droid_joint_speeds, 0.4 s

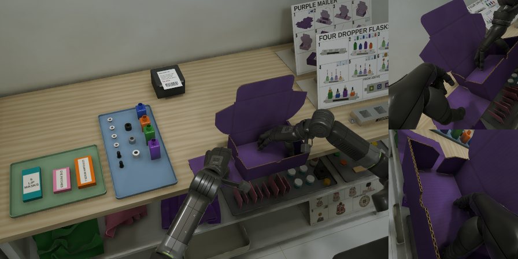R joints 68 19 -47 84 54 -75 0, 606 -38 814, 3 2 -100, 69 72 3, 96, tips 15 -12 123, 21 106 124, 4 107 125, -12 106 121, -28 104 102. L joints 65 64 -52 116 69 -40 22, 544 181 900, 28 -36 -89, -79 44 -42, 33, tips 15 -14 124, 15 -80 125, 6 -44 75, -10 -40 66, -21 -39 60. Torso joints 178. Base. Camera -89 526 1838, 64 -23 -73, -32 -95 2

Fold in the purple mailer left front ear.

[0.00, 0.00, 0.00, 0.00, 0.00, 0.00, 0.00, 0.00, 0.000, 0.000, 0.000, 0.000, 0.000, 0.000, 0.000, -0.003, 0.003, 0.000, 0.000, 0.000, 0.000, 0.000, 0.000, -0.09, 0.14, 0.06, 0.26, -0.51, -0.25, 0.70, 0.65, 0.000, 0.000, 0.000, 0.000, 0.000, 0.000, 0.000, 0.000, 0.000, 0.000, 0.000, 0.000, 0.000, 0.000, 0.000, 0.000, 0.000, 0.000, 0.000]
